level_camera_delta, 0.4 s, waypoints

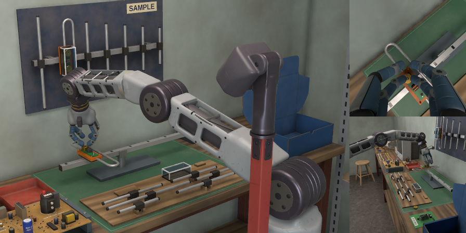R -311 670 1814, 1 91 41, 100 -1 -2, 11, tips 18 -13 147, 18 13 147, -18 13 147, -18 -11 146. Base. Camera 806, 0 31 95, 100 0 0

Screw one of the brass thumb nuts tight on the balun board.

R492494499501422500499t500501500i500500500m500500500r500497501 B500500500
